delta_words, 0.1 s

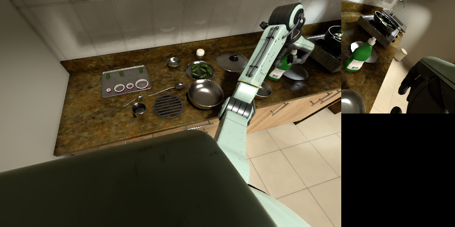R 531 408 523, 19 98 -7, 96 -17 20, 15, tips 22 32 129, 23 80 131, 8 52 90, -13 48 79. Base. Head 76 58. Camera 1526, 0 85 53, 100 0 0

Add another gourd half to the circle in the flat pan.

R right 0 open 1t500500500i500500500m500500499r500500500 B467500500
